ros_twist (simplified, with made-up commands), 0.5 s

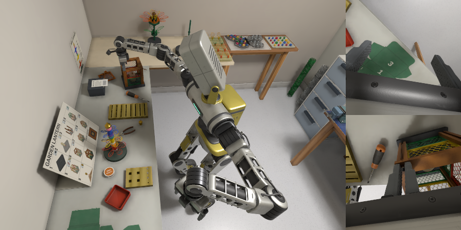R 346 -664 986, 0 0 -100, -7 -100 0, 8. L 335 396 1140, 0 0 -100, -33 94 0, 110. Base. Camera 520 595 1925, -28 -59 -76, -93 37 5

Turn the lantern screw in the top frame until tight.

right_twist: {linear: {x: 0.000, y: -0.001, z: 0.000}, angular: {x: 0.00, y: 0.00, z: 1.63}}
right_gripper: {position: 0.022}
left_twist: {linear: {x: 0.000, y: 0.000, z: 0.000}, angular: {x: 0.00, y: 0.00, z: 0.00}}
left_gripper: {position: 0.110}
cmd_vel: {linear: {x: 0.000, y: 0.000}, angular: {z: 0.000}}
